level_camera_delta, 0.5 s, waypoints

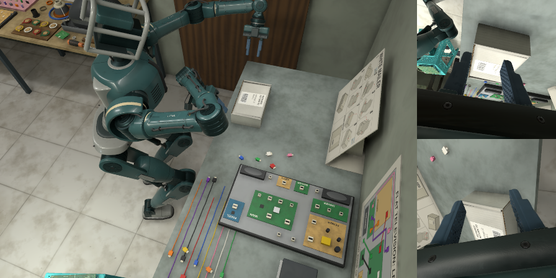R -32 1007 851, 55 82 -17, -78 58 23, 60. L 137 996 1187, -16 85 -51, 95 0 -30, 40. Base. Camera 1876, -6 81 58, 100 7 0

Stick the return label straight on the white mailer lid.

R497501497500501501500 L501501500 B500500500
